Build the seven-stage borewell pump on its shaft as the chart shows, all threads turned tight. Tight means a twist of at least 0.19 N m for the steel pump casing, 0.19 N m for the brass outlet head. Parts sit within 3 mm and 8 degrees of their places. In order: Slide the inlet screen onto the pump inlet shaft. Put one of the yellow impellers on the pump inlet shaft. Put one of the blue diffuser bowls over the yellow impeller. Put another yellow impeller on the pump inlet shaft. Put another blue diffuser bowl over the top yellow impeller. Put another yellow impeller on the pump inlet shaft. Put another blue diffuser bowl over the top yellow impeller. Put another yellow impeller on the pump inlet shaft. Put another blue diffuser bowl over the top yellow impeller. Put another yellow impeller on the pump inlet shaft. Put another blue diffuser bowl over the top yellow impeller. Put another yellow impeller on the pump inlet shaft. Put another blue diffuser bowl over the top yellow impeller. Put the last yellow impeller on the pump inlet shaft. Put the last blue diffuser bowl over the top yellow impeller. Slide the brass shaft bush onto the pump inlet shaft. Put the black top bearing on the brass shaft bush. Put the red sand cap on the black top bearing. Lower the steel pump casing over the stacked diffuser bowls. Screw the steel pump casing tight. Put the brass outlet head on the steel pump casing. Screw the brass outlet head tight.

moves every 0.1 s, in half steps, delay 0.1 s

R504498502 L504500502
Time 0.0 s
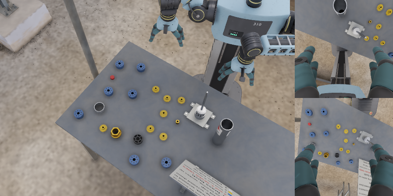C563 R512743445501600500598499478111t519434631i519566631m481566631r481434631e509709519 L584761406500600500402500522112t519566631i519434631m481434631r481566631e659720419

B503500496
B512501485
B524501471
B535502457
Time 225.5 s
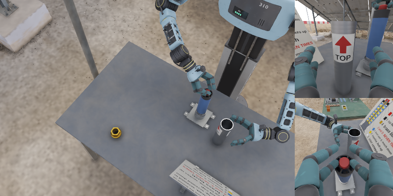C563 R561794409563550440431500428020t519482631i519519631m481520631r481481631e515764518 L593829372401500511511500599112t519566631i519434631m481434631r481566631e663779421

R498498504t500478502i500521502m500520502r500479502 L430500509t500488500i500512500m500512500r500488500
R490496511t500466501i500534501m500532501r500467501 L439500508t500489500i500511500m500511500r500489500
R476494525t500468500i500532500m500531500r500468500 L463500505t500489500i500511500m500511500r500489500
R462490541t500480498 Lt500489500i500511500m500511500r500489500
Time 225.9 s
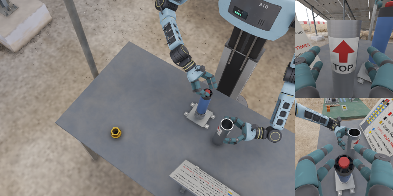C563 R561794409563550440431500428041t519470632i519528632m481529632r481472632e515764518 L585830372401500511511500599095t519555631i519444631m481444631r481556631e657779420

R446486553500496500500m500511498 Lt500489500i500511500m500511500r500489500
R439484557500490500500i500504499 Lt500489500i500511500m500511500r500489500
R445486544500478500500r500498499 Lt500489500i500511500m500511500r500489500
R453488523500468500500 L501498502t500496500i500511500m500511500r500489500
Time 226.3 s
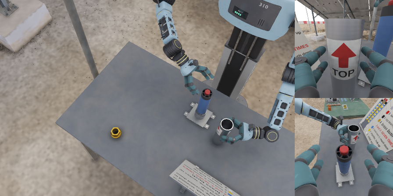C563 R552792417564550441432500426094t519444631i519555632m481555631r481445632e511758526 L581830373401500511511500599068t519541631i519457631m481457631r481543631e656779420

R454490503500460500500 Lt500495500i500504500m500504500r500496500
R450490492500458500500 Lt500499500i500500499m500500499r500495500
R440492488500458500500 Lt500490498i500513498m500513498r500487498
R434494489500460500500 L501498502t500481496i500528493m500528493r500473493
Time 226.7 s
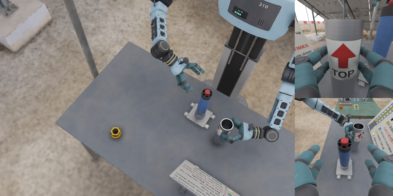C563 R544790420575550456449500414095t519444631i519555631m481556631r481444631e508757520 L581830373401500511511500599056t519535631i519463631m481463631r481536632e656779421

R440496491500466500500 L501492502t500474492i500538487m500538487r500463487
R452496492500474500500 L501482502t500478494i500535489m500535489r500467489
R473498495501484502500 L503462501t500481495i500530491m500530491r500471491
L502438503499502503500t500484497i500527494m500527494r500476494
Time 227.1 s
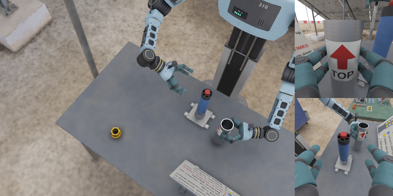C563 R533790418583549473469500405095t519444631i519555631m481556631r481444631e506757508 L581829373401501511511500599051t518532630i519465631m481465631r481533631e657779422

R500498504 L502410506499506503500t500486498i500524495m500524495r500479495
L499386510499510503500t500487498i500522496m500522496r500480496e548496524
L497370511498514501500t500488498i500521496m500521496r500481496
L495360510498518501500r500482496
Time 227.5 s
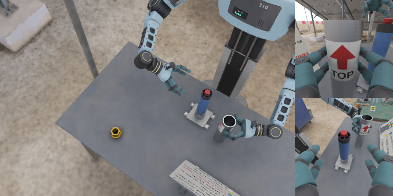C563 R531789418583550476472500404095t519444631i519555631m481556631r481444631e506757506 L581819373401500513513500599052t518533630i519465631m481465631r481533631e663780427

L495356510499520503500
L495356510499520503500
L494356513501520502500
L495356515499520503500
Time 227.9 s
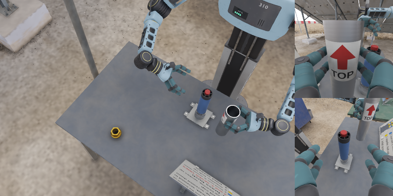C563 R531790418583550476472500404095t519444631i519555631m481556631r481444631e506757506 L580793375403501524524500597052t518533630i519465631m481465631r481533631e671778427

L491358520499520503500
L488362526499522503500
L478374540501526502500
L469392555501530502500
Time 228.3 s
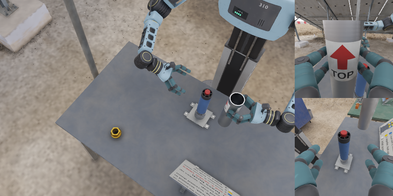C563 R532789418583550476472500404095t519444631i519555631m481556631r481444631e506757506 L578768378407501536536500593052t518533630i519465631m481465631r481533631e674776420

L459422573501532502500
L453448586499532503500
L449472596499532503500
L447486600498530501500
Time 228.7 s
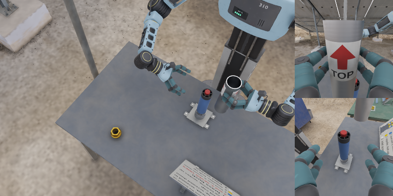C563 R531790418583550476472500404095t519444631i519555631m481556631r481444631e506757506 L573754387414500550550500586052t518533630i519465631m481465631r481533631e670775413

L450500593500528500500
L456510580500524500500
L470524554500518500500
L486534530
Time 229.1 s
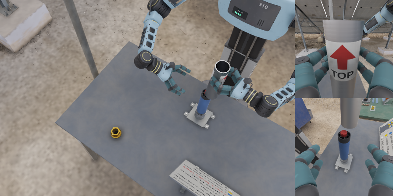C563 R531790418583550476472500404095t519444631i519555631m481556631r481444631e506757506 L563753405425500566566500575052t518533630i519465631m481465631r481533631e663776412

L497528511
hold
hold
hold
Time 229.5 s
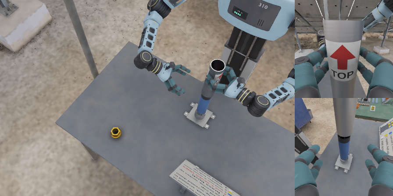C563 R531790418583550476472500404095t519444631i519555631m481556631r481444631e506757506 L561758409428500569569500572052t518533630i519465631m481465631r481533631e662776413

hold
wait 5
L505502504
L504508507
L504512507
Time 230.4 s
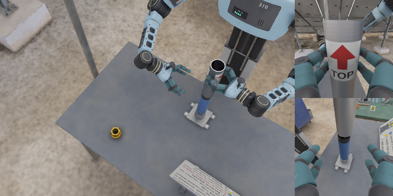C563 R531790418583550476472500404095t519444631i519555631m481556631r481444631e506757506 L561758409428500569569500572052t518533630i519465631m481465631r481533631e662776413

L504512507
L505514504
L504514502
L503514501
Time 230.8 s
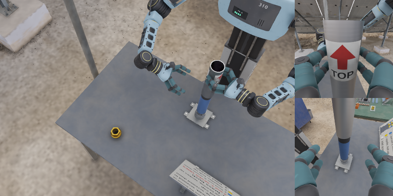C563 R531790418583550476472500404095t519444631i519555631m481556631r481444631e506757506 L561761409428500569569500572052t518533630i519465631m481465631r481533631e662777415

L501512502
L502508503
hold
L504498502
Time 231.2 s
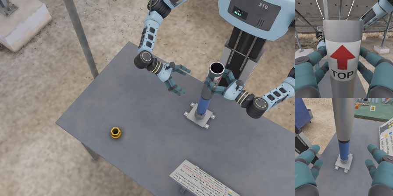C563 R531790418583550476472500404095t519444631i519555631m481556631r481444631e506757506 L561764409428500569569500572052t518533630i519465631m481465631r481533631e663777415

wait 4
L504496502
hold
hold
L504518502
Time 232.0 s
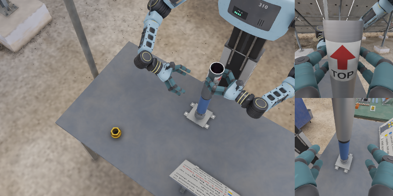C563 R531790418583550476472500404095t519444631i519555631m481556631r481444631e506757506 L561764409428500569569500572052t518533630i519465631m481465631r481533631e663777415

L504540502
L504564502
L503574501
L504582502
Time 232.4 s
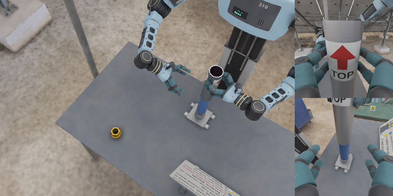C563 R531790418583550476472500404095t519444631i519555631m481556631r481444631e506757506 L561772409428500569569500572052t518533630i519465631m481465631r481533631e663777417

L504584502
L504584502
L504584502
L506586501
